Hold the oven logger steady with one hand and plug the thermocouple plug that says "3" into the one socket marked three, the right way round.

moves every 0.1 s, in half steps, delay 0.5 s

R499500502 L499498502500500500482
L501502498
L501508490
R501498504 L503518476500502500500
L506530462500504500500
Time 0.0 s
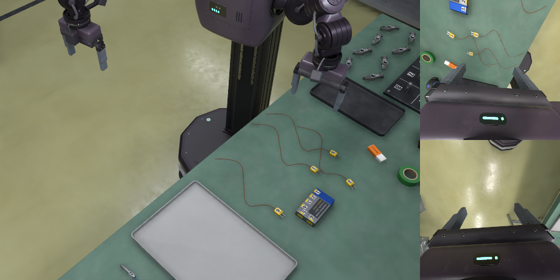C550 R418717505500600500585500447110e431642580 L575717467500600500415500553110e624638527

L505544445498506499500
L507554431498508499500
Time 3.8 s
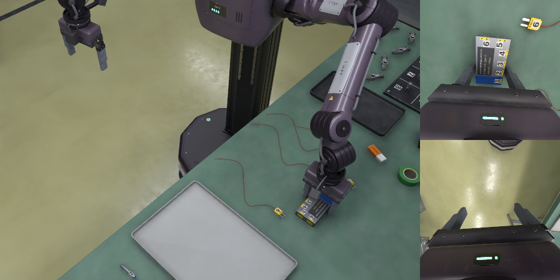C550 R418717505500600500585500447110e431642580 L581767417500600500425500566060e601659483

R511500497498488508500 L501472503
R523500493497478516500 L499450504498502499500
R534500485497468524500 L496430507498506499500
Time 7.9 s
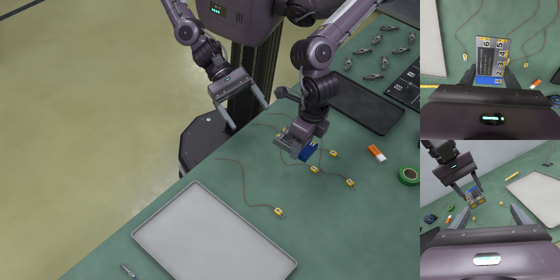C550 R536721452557538428418519445092e457648550 L564730436498600501563500578060e608644498

hold
hold
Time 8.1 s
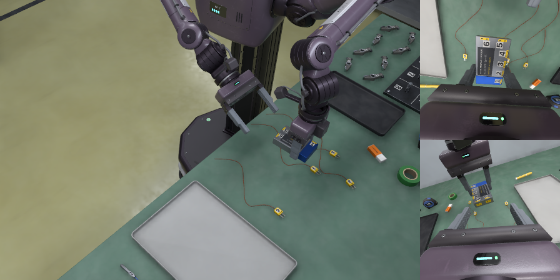C550 R543722451564544437427508432092e459651547 L564730436498600501563500578060e608644498

R501498504
hold
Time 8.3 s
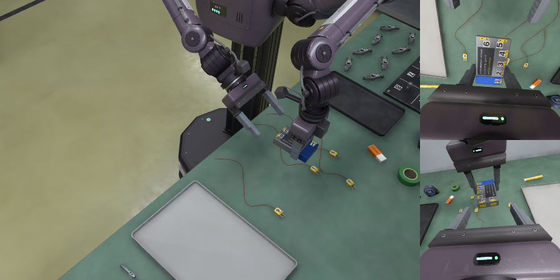C550 R547722450567549443435502424092e460653544 L564730436498600501563500578060e608644498

hold
hold
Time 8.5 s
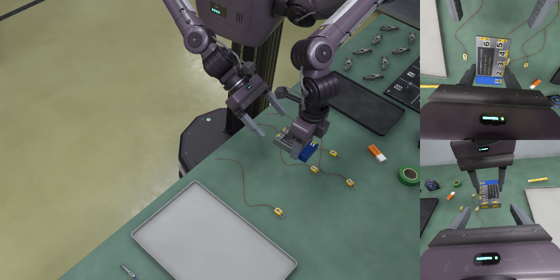C550 R547722449567550445437500422092e460654544 L564730436498600501563500578060e608644498

hold
R498496506 L501498504
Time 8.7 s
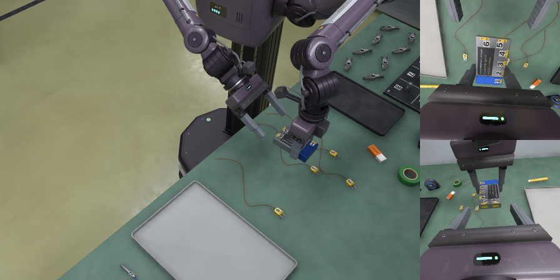C550 R547722450567550445437500423092e460654544 L564730436498600501563500578060e608644498

hold
hold
hold
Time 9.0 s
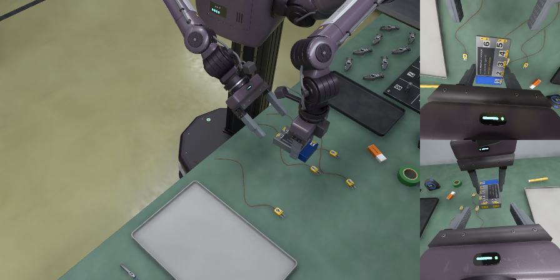C550 R548722450567550445437500423092e461654544 L564730436498600501563500578060e608644498

R504502499500500500489
R513508493e505524483
R524516484e508540473
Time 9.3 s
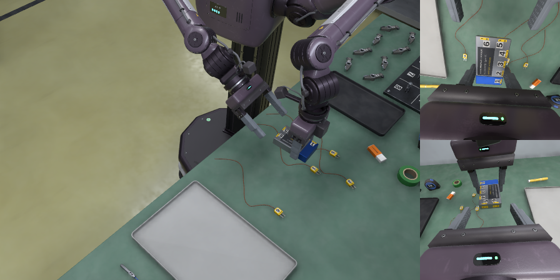C550 R547722450567550445437500423092e460653544 L564730436498600501563500578060e608644498

R530520478499500502500e513546471
R524516482e514540475
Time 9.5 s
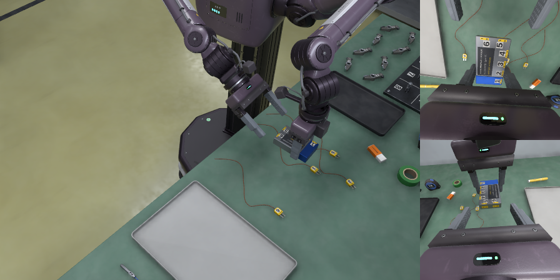C550 R547722450567550445437500423092e460653544 L565730436498600501563500578060e608644498

R516510490e512528483
R507504498500500500500
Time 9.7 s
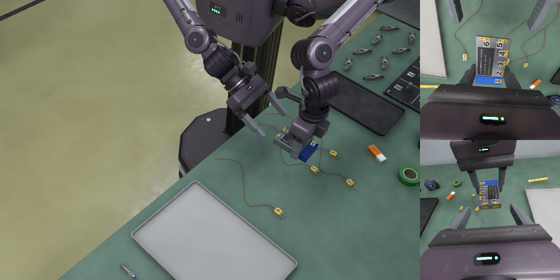C550 R549723449567550445437500423092e461655543 L564730436498600501563501578060e608644498

R501500503
hold
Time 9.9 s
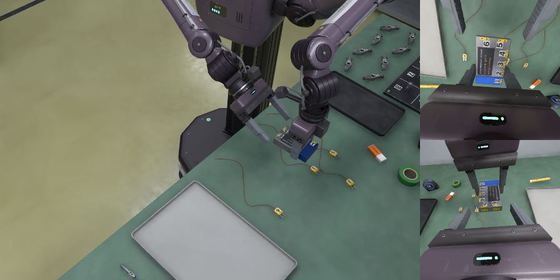C550 R552725446567551446437500422092e462660540 L564730436498600501563500578060e608644498

R499498504500500500460
R499498504500500500460
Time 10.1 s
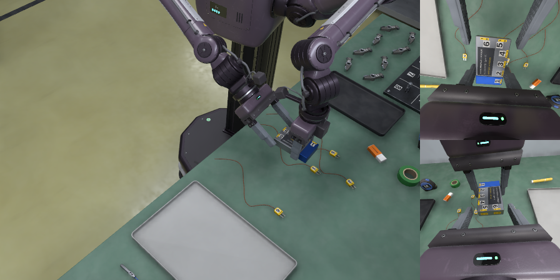C550 R554727444567551446437500422081e463663538 L565730436498600501563500578060e608644498

R499498504500500500472
hold
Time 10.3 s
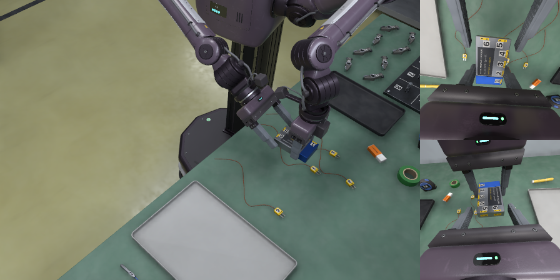C550 R555727444567551446437500422081e463663538 L564730436498600501563500578060e608644498

hold
hold
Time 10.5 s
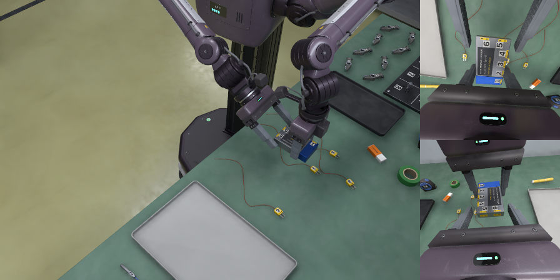C550 R554727444567551446437500422067e463663538 L564730436498600501563501578060e608644498

hold
L499498504500500500519
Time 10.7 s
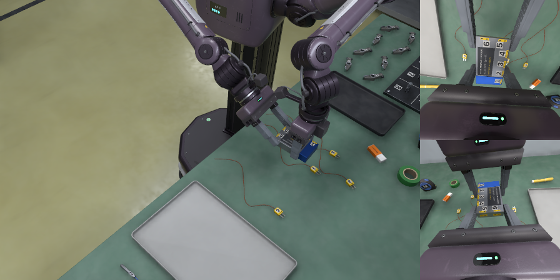C550 R554727444567551446437500422060e463663538 L565730436498600501563500578060e608644498

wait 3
R499496502498500499500
hold
L499496502
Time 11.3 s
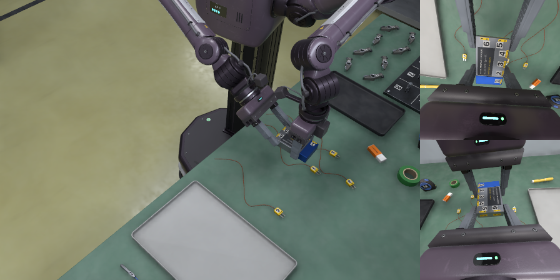C550 R554727444567551446437500422060e463663538 L564730436498600501563500578060e608644498

L499488502
L501474504500500500460
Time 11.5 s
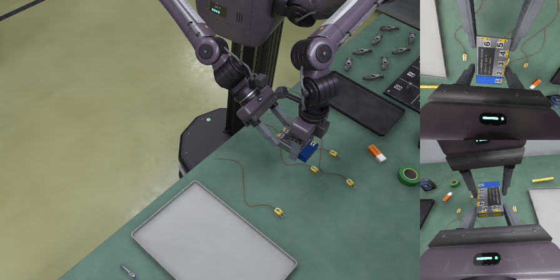C550 R555728444567552446437500422060e463663538 L564730436498600501563500578076e608644498

L503450505497496501460
L505434506497488503460
L511438505496470507460
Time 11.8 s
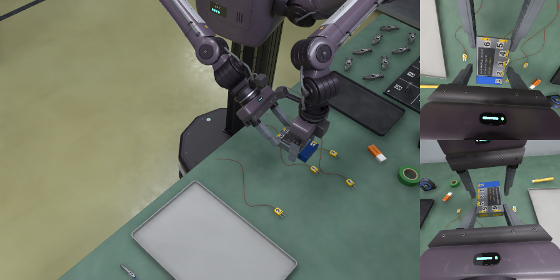C550 R555727444567551446437500422060e464663538 L564730436498600501563500578079e608644498

L520452504493452508500
L525462506491446510500e535502530
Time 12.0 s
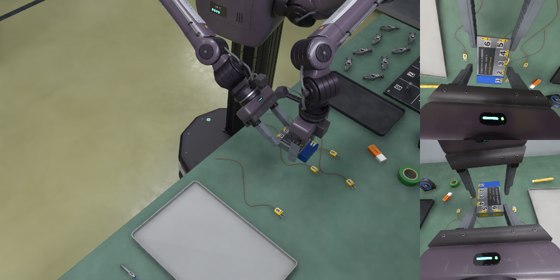C550 R555727444567551446437500422060e464663538 L564728436498600501563500578079e607643499

L525466506490444512500e534500534
L524466505490444512500e529498534
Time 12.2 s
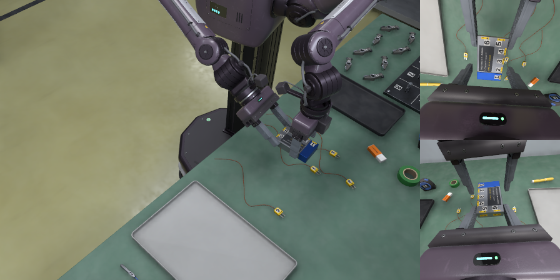C550 R554727444567551446437500422060e464663538 L565724436498600500562501578073e607642500

L524468505491444510500e528502530
L524474505491444510500e526504529
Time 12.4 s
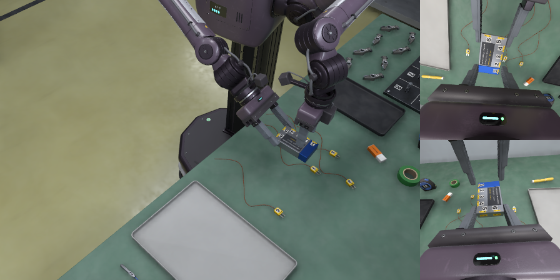C550 R554727444567551446437500422060e464663538 L566717436496600498554504584045e609640503

L526484504490444512500e526506529
L528494505490444512500e530514524
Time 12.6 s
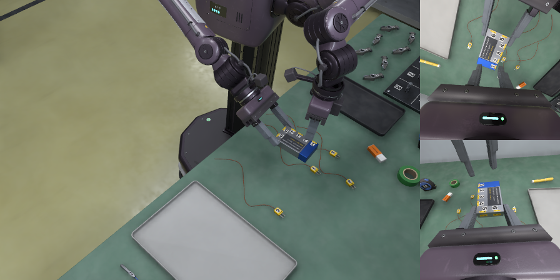C550 R555727444567551446437500422060e464663538 L569712436492599492529510595033e616641508

L528502505490444512500e526510525
L528510505490444512500e524514522
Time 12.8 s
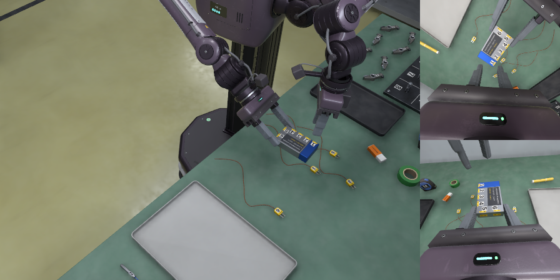C550 R555727444567551446437500422060e464663538 L572709436490599486508514599033e619641512

L527516506490444512500e527524513
L527520506492444512500e527526508
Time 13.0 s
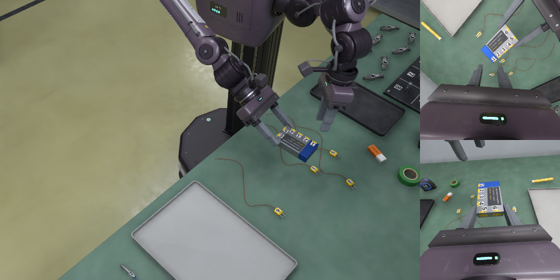C550 R554727444567551446437500422060e463663538 L575706437489598481486518597033e623642516

L528522505490444512500e514508517
L527526506491444510500e510506516
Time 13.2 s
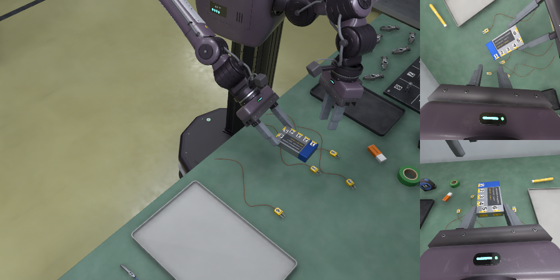C550 R554727444567551446437500422060e464663538 L578706437490596475464520591033e626643520

L529530507491444510500e513516506
L529542507490444512500e517524499
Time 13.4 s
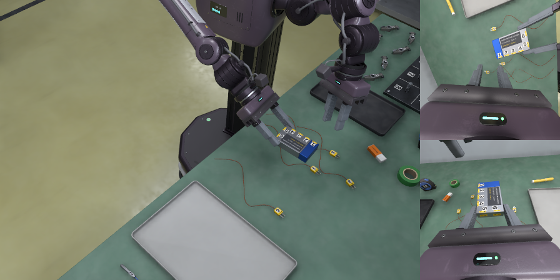C550 R555727444567551446437500422060e464663538 L580707437491595470449521584033e628644521

L529552507490444512500e517524493
L529562507490444512500e512522487
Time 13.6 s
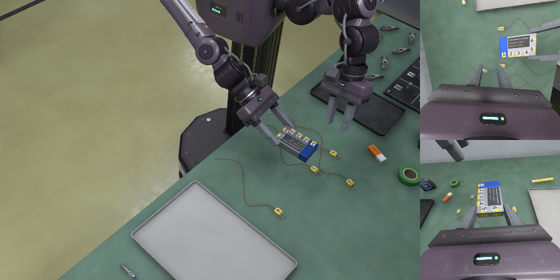C550 R555727444567551446437500422060e463663538 L584710437494593464428521566033e632648524

L529570507490444512500
L531574510490444512500
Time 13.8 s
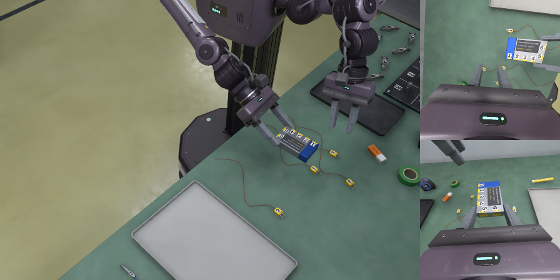C550 R555727444567551446437500422060e463663538 L587713437498592461418520553033e633648525

L531574510490444512500
L531574510490444512500
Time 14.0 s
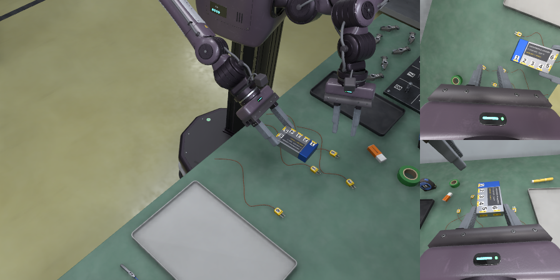C550 R554727444567551446437500422060e463663538 L590717438503591458408518533033e635651526

L529570509493448510500e517564459
L520554508494464506500e527588467
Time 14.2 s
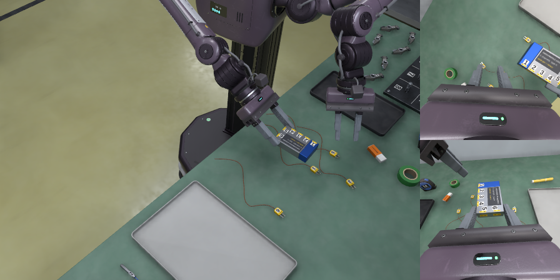C550 R555727444567551446437500422060e464663538 L594726438509589455401514507033e637654524

L509534505497484503500e522582477
L503524503499494502500e516570484
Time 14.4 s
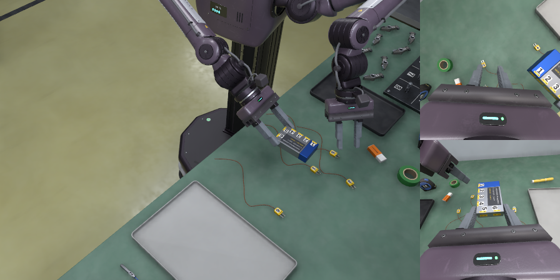C550 R554727444567551446437500422060e463663538 L598735439515588454402509485033e637657521

L501524504499496502500e514568490
L501524504498494499500e507566485
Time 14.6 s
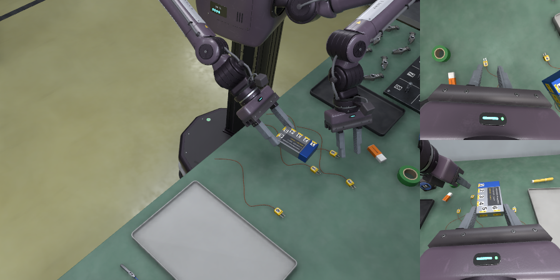C550 R554727444567551446437500422060e463663538 L600741439520587455405505469033e638658520

L499524504e502552486
L499522502e500526492
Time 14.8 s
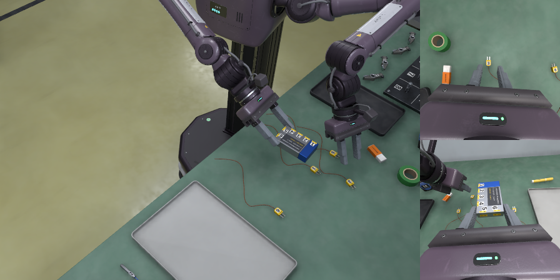C550 R554727444567551446437500422060e463663538 L603748440524587456411502455033e641668516

L499516502
L499508504
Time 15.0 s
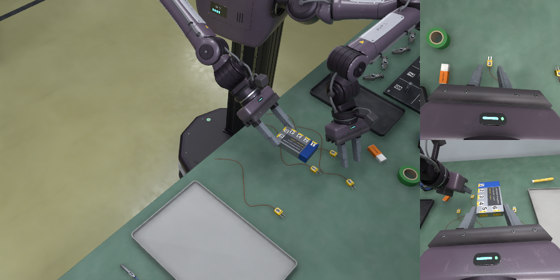C550 R555727444567551446437500422060e463663538 L603752440524587457412500453033e643679515

hold
hold
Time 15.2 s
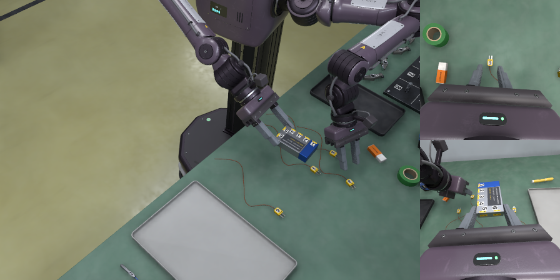C550 R554727444567551446437500422060e463663538 L603755440525587457413500451033e644685513

hold
L503504499
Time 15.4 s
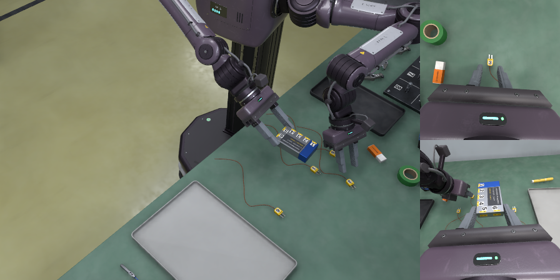C550 R554727444567551446437500422060e463663538 L603757440525586457413501451033e644685513

L504514495
L508526488499500502500
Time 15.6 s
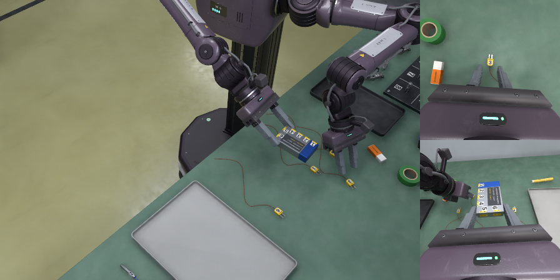C550 R554727444567551446437500422060e463663538 L603758440525587457413501451033e644685513

L509532484
L509526486
L505518491
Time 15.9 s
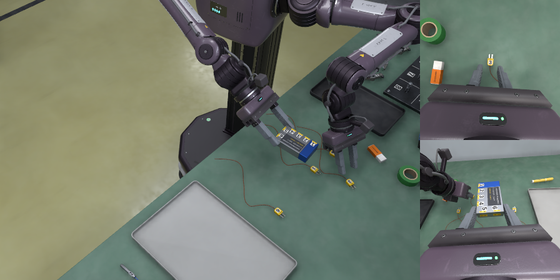C550 R554727444567551446437500422060e463663538 L603758440525587457413501451033e644685513

L503508497
hold
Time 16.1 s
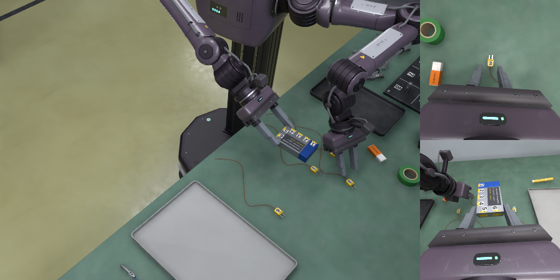C550 R554727444567551446437500422060e463663538 L604760439525587457413501451033e644685513

hold
L499496504500500500467
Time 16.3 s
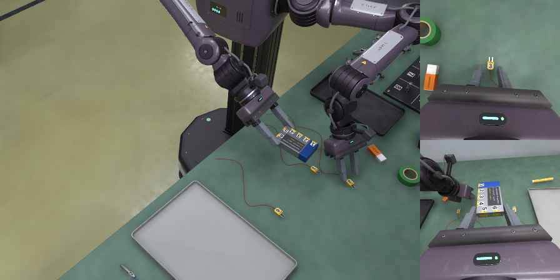C550 R555727444567551446437500422060e463663538 L605764437525587457413500451033e643685513

hold
hold
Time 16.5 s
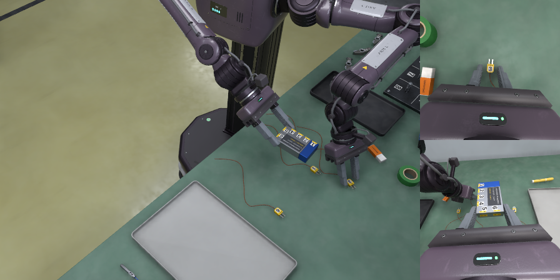C550 R555727444567551446437500422060e463663538 L606766435525587457413500451033e643686512

hold
hold
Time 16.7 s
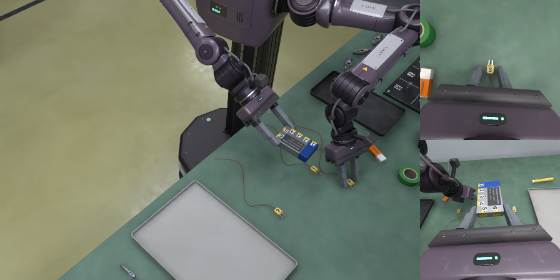C550 R554727444567551446437500422060e463663538 L606767435525587457413500451033e643686512

hold
hold
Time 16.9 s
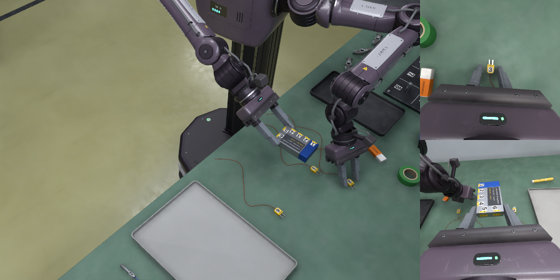C550 R554727444567551446437500422060e463663538 L606766435525587457413500451033e643686512

hold
L499488502
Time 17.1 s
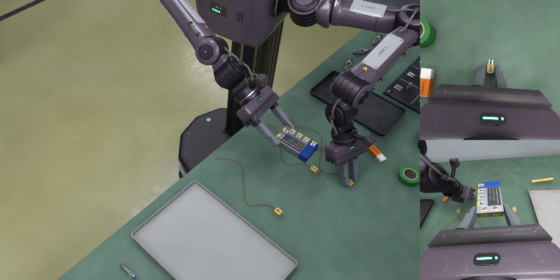C550 R554727444567551446437500422060e463663538 L606766435525587457413500451015e643686512

L499474504
L499452504
L499432504
L496416505500504500500e502490507
